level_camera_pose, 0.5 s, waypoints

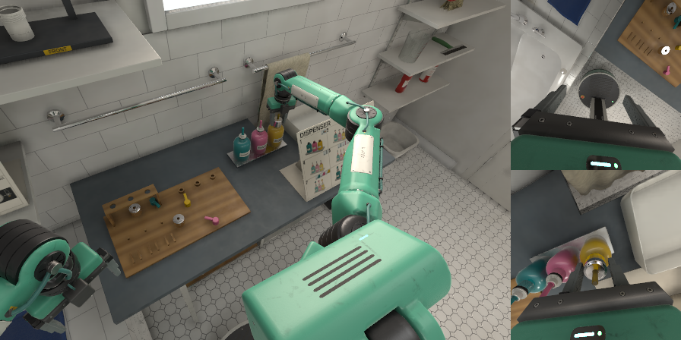R 165 810 937, 0 100 0, 93 0 36, 47. L -269 585 145, 0 100 0, 54 0 84, 110. Base. Camera 957, 6 78 63, 100 -8 0
R541702484500600500593500536047 L433646286500600500554500584110 B500500500

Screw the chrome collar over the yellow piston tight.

R541702484500600500593500535034 B500501501
